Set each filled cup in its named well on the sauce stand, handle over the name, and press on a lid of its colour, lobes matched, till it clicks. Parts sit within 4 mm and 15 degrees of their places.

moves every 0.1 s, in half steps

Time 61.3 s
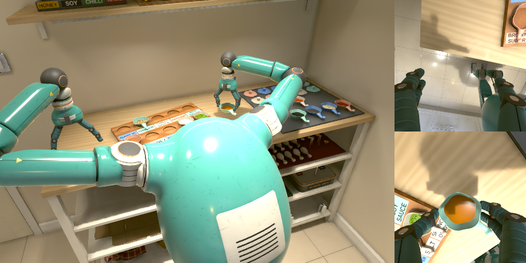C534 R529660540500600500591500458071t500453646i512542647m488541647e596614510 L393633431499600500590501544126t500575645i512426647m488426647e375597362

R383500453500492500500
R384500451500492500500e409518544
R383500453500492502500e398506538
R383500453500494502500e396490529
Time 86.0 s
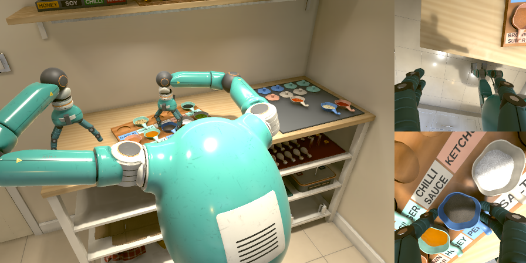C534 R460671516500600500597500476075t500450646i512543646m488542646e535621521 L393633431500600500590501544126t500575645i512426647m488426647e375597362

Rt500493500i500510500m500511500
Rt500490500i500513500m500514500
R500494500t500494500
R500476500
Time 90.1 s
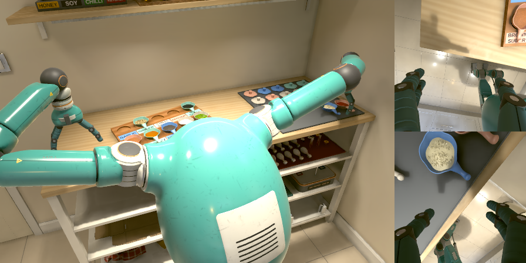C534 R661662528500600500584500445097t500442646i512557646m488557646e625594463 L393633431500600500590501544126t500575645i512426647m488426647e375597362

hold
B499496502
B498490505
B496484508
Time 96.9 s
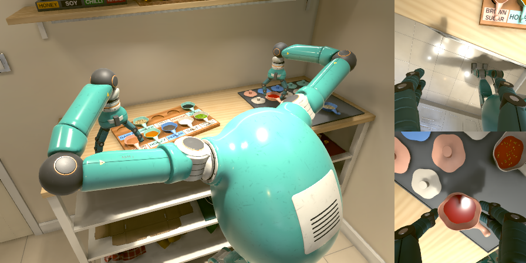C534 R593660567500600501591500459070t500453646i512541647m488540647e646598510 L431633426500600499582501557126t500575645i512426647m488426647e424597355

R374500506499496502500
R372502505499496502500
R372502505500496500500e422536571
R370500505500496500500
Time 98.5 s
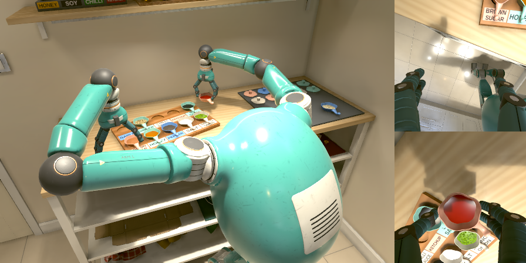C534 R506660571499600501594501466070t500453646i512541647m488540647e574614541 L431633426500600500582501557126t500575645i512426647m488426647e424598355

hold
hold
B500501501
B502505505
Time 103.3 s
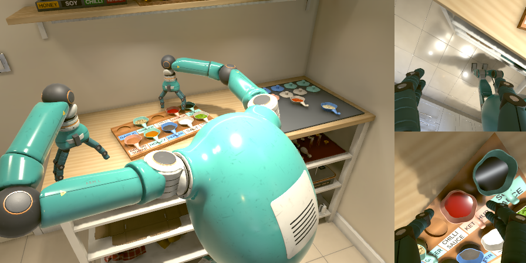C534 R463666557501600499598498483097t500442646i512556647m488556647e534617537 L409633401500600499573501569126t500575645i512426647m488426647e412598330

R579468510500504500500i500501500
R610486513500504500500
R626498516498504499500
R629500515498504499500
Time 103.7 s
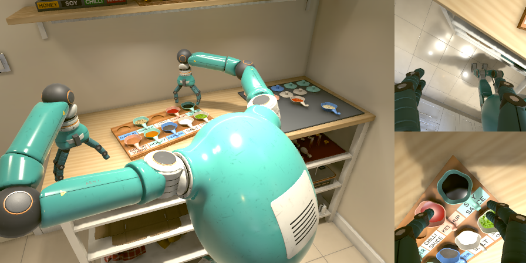C534 R485661560501600499598499480098t500442646i512557647m488556647e556615540 L409633401500600500573500569126t500575645i512426647m488426647e413598330

R629500515500504500500
R629500515500506500500
R629500515500506500500
R631500516500506500500
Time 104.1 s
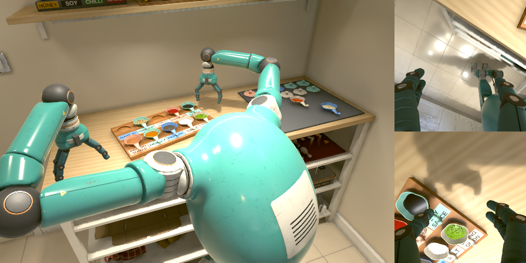C534 R513662564501600499597499476098t500442646i512557647m488556647e582611536 L409633401500600500573500569126t500575645i512426647m488426647e413598330

R630500518500506500500
R630498518500508500500
R628498517500506500500
R628500517500506500500
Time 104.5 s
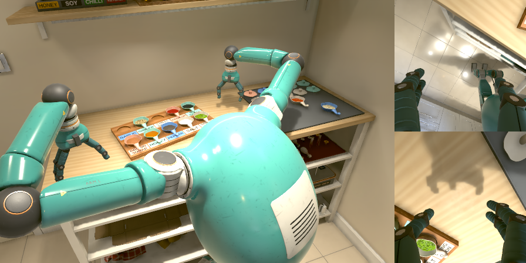C534 R542661568500600499596499471098t500442646i512557647m488556647e603602524 L409633401500600500573500569126t500575645i512426647m488426647e413598330

R628500517500506500500
R628500517500508500500e548466440
R630498518502508501500e540472445
R628500517502506501500e532476451
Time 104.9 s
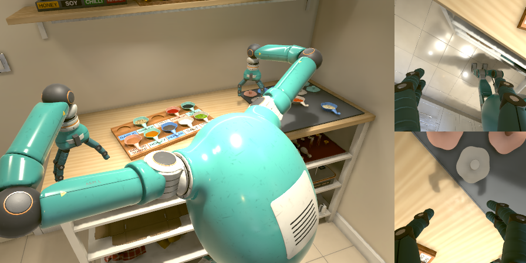C534 R570662571500600499594500466098t500442646i512557647m488557647e613594510 L409633401500600499573500569126t500575645i512426647m488426647e412598330

R630500518501506498500e525480459
R630500518501506498500e518488469
R628500517502506501500
R631500516500506500500
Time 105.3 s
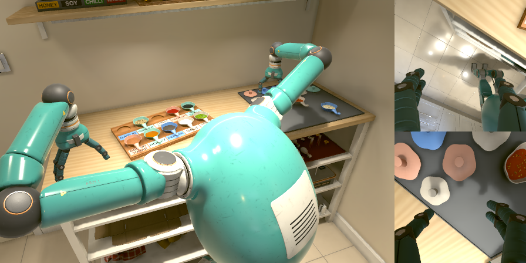C534 R598662575500600499593500462098t500441646i512557647m488557647e618591503 L409633401500600499573501569126t500575645i512426647m488426647e412598330

R628498517501504498500
R622500516501504498500
R610504516503504499500
R592510512
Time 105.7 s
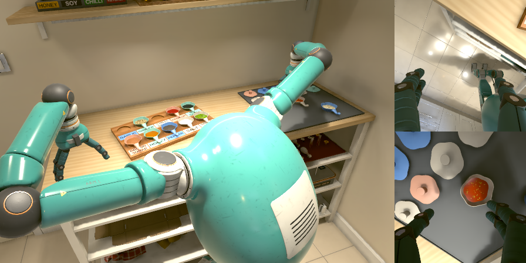C534 R625662578499600500591500459098t500441646i512557647m488557647e618593504 L409633401500600500573500569126t500575645i512426647m488426647e412598330

R566514509501502498500
R538518505
R517516503
hold
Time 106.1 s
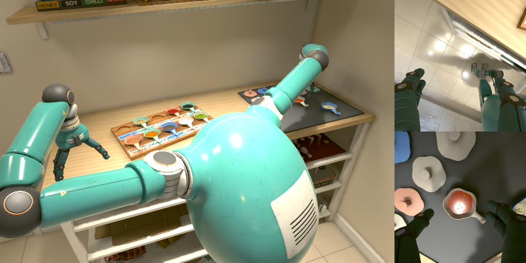C534 R635665579500600500591500458098t500441646i512557647m488557647e617595507 L409633401500600500573501569126t500575645i512426647m488426647e412598330

hold
hold
hold
R499510502t500506500i500496500m500495500
R497522501
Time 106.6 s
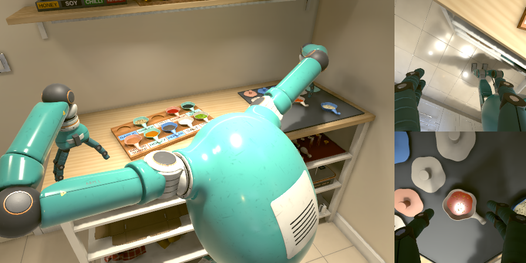C534 R635666580500600500591500458097t500442646i512556647m488556647e617596507 L409633401500600499573501569126t500575645i512426647m488426647e412598330

R496530500i500495500
R498532499i500495500m500495500
R500530500i500495500m500495500
R500522500t500501500i500495500m500495500
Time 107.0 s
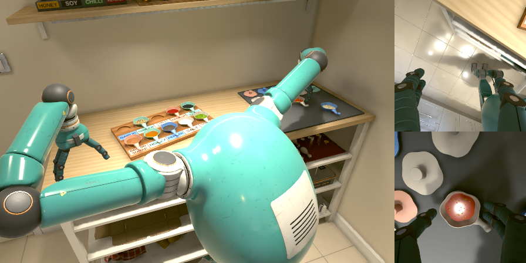C534 R634672579500600500591500458087t500447646i512551647m488551647e616597508 L409633401500600499573501569126t500575645i512426647m488426647e412598330

R500512500t500503500i500495500m500495500
Rt500504500i500495500m500495500
Rt500504500i500495500m500495500
Rt500504500i500495500m500495500
Rt500503500i500495500m500495500
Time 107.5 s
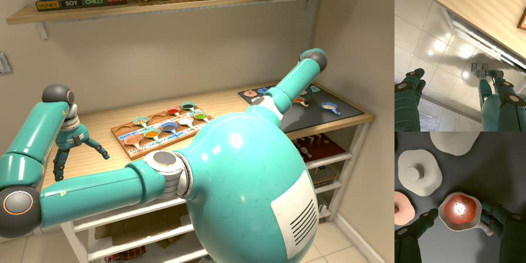C534 R634674579500600500591500458074t500452646i512543647m488542647e616597509 L409633401500600499573501569126t500575645i512426647m488426647e412598330

Rt500503500i500495500m500495500
Rt500499500i500499500m500499500
Rt500503500i500498500m500498500
Rt500507500i500496500m500496500
Rt500508500
R500496500t500508500i500494500m500494500
R500480500m500494499
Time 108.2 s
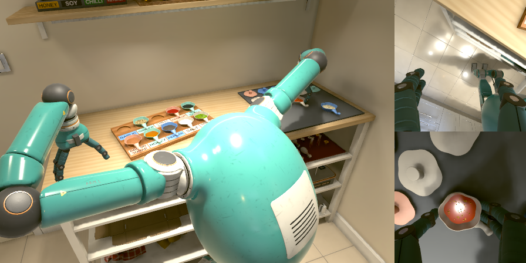C534 R634674579500600500591500458071t500453646i512542647m488541647e616597509 L409633401500600499573501569126t500575645i512426647m488426647e412598330

R498462499
R484444496500498500500e511488481
R463436493e512484475
R427454487e510478469
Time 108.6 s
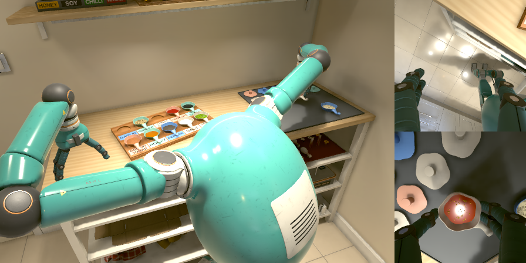C534 R631663579500600500591500459070t500453646i512541647m488540646e618594505 L409632401500600500573501569126t500575645i512426647m488426647e413597330

R393480479498498499500e507478472
R378494477e504482481
R373500477499498502500e499488493
R375502478499496502500e496494503
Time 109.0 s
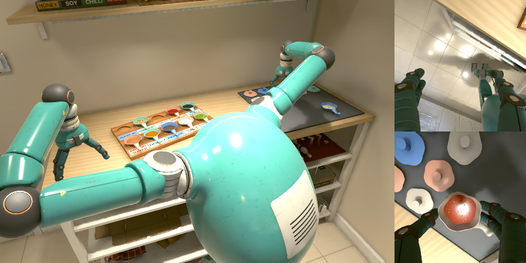C534 R605660574501600500592500460070t500453646i512541647m488540646e619590500 L409633401500600499573501569126t500575645i512426647m488426647e412597330

R375502478e491502511
R373502477499498502500e488506521
R373500477499496502500e483510530
R373498477e480518539
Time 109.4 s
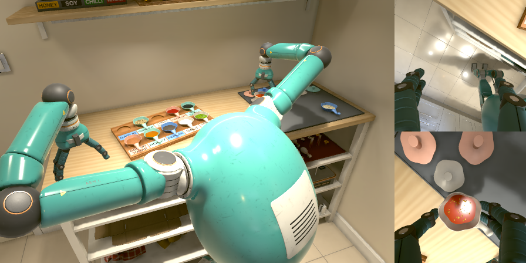C534 R578660569500600501593500463070t500453646i512541647m488540646e616591505 L409632401500600500573501569126t500575645i512426647m488426647e412598330

R374502475498496499500
R375500478
R375502478498496499500
R375502478
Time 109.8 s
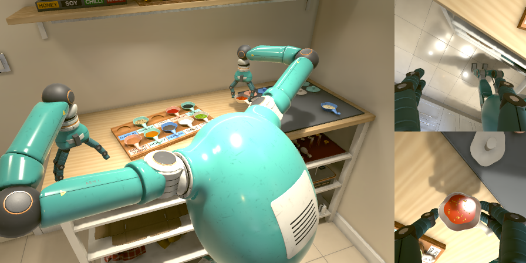C534 R551660564501600501594499465070t500453646i512541647m488540646e609597517 L409633401500600499573501569126t500575645i512426647m488426647e412598331

R373502477499496502500
R375500478
R375500478500496500500
R375500478500496500500e403536554
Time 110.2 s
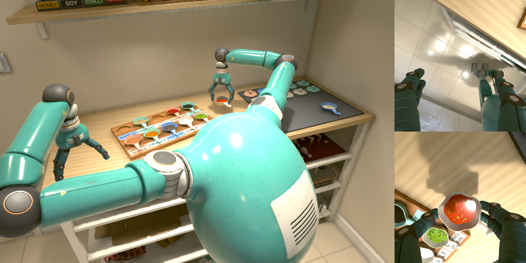C534 R523661559501600501595500468070t500453646i512541647m488540646e592608531 L409633401500600499573501569126t500575645i512426647m488426647e412598331

R375502478500496500500
R375500478500496500500
R375502478
R375502478500498500500
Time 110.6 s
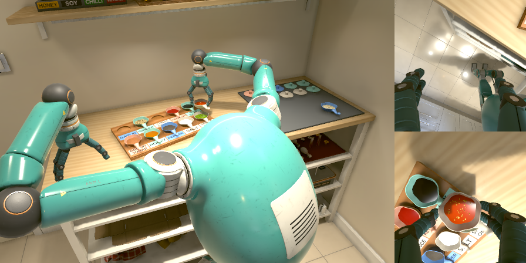C534 R495661554501600501595499470070t500453646i512541647m488540646e568614540 L409633401500600499573501569126t500575645i512426647m488426647e412598331

R373500477502496501500
R375500478502496501500
R375500478
R379500478499498502500
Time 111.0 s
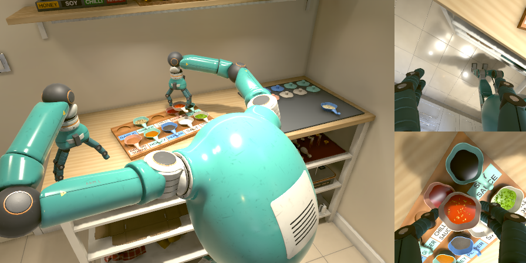C534 R468661549501600501596499472070t500453646i512541647m488540646e540617539 L409633401500600499573501569126t500575645i512426647m488426647e412598331

R384500478501496503500
R400502483
R421504486
R448510491
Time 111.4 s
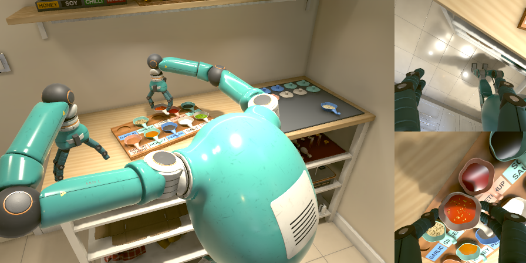C534 R446661545501600501596499473070t500453646i512541647m488540646e518616531 L409633401500600499573501569126t500575645i512426647m488426647e412598331

R470516497
R487512499
hold
hold
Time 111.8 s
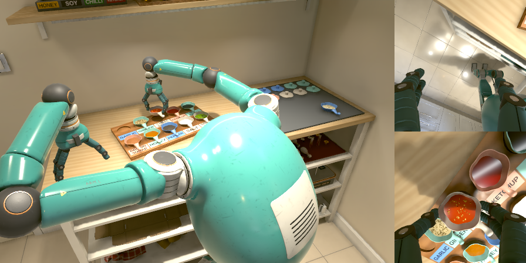C534 R442664545500600501596500473070t500453646i512541647m488540646e514617528 L409633401500600499573501569126t500575645i512426647m488426647e412598331

hold
hold
R503508499
R503516499501500503500
R503524499500500504500
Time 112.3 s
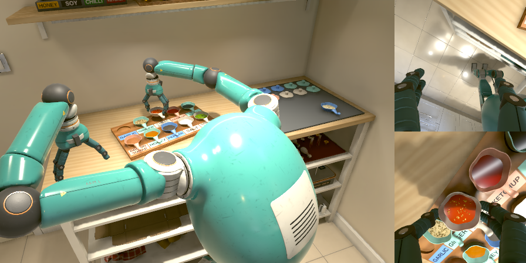C534 R442665544499600502596501473070t500453646i512541647m488540646e516618529 L409633401500600499573501569126t500575645i512426647m488426647e412598331

R503526499500500504500
R503524499
R500520500
R500516500
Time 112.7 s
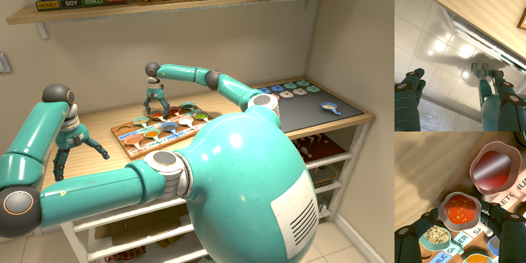C534 R443670544497600502596503473070t500453646i512541647m488540646e518621530 L409633401500600499573501569126t500575645i512426647m488426647e412598330

R500512500
hold
hold
hold
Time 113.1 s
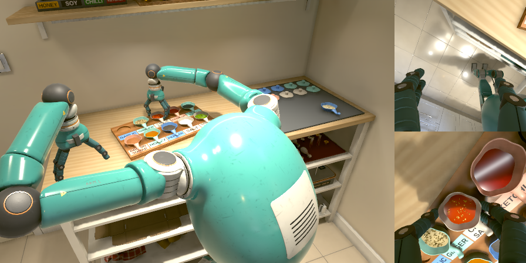C534 R443672544497600501596503473070t500453646i512541647m488540646e518622531 L409633401500600499573501569126t500575645i512426647m488426647e412598330

Rt500504500i500497500m500497500
R500498500t500500499i500499500m500499500
Rt500498500i500502500m500502500
Rt500497500i500503500m500503500
Rt500497501i500504500m500504500
Rt500493500i500510500m500511500
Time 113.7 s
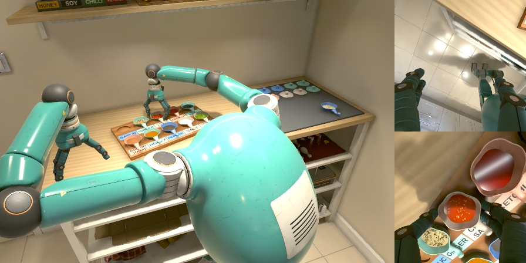C534 R443672544497600501596503474076t500450646i512544647m488543647e518622531 L409633401500600499573501569126t500575645i512426647m488426647e412598331

Rt500490500i500513500m500514500
R500486500t500493500
R500468500t500497500
R518456501
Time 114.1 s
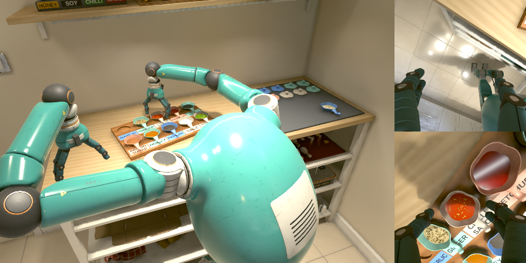C534 R442668544497600502596503474097t500442646i512556647m488556647e518620530 L409633401500600499573501569126t500575645i512426647m488426647e412598331

R545454502
R579466506500502500500
R609486506498504499500
R624498508498504499500
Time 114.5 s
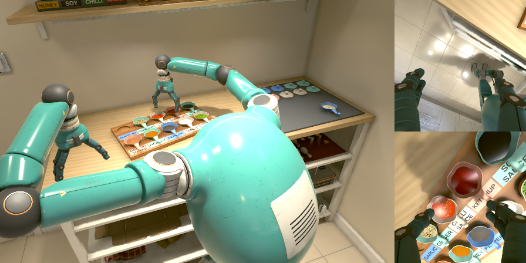C534 R458661545497600502596503472097t500442646i512556647m488557647e534618537 L409633401500600500573500569126t500575645i512426647m488426647e412598330

R630500506499504497500
R630500506499504497500
R630502506498504499500e630482502
R630502506498506499500
